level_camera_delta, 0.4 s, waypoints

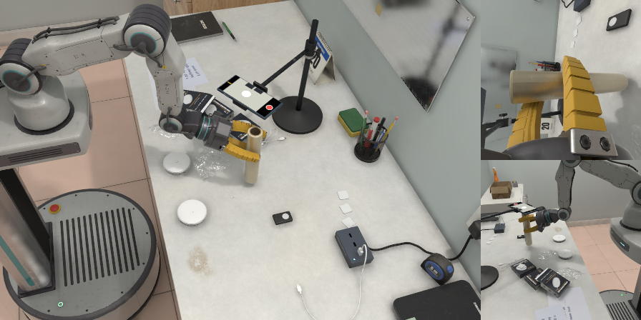R 92 968 824, 93 34 -9, -34 81 -47, 53. Camera 1123, 3 78 63, 100 -4 0

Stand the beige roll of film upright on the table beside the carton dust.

R448501351500532500492
